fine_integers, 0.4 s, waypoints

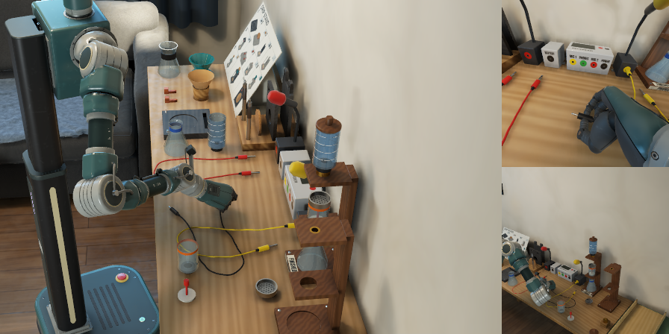R 365 -234 784, 28 40 -87, 85 -52 3, 1, tips 18 34 106, 19 56 108, 7 45 63, -10 42 56, -22 42 51. Base. Camera -358 -1776 2175, 38 71 -59, 90 -44 4
36477,-23351,78374,-24737,-13998,-6683,111,1796,3438,10595,1850,5602,10809,666,4497,6275,-979,4217,5606,-2196,4168,5091,0,0,0

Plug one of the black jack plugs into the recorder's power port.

39000,-25557,78714,-27179,-10435,-7173,52,1795,4037,10301,1947,4909,10435,667,4421,6315,-1079,4317,5606,-2128,4089,5136,19,-5,3
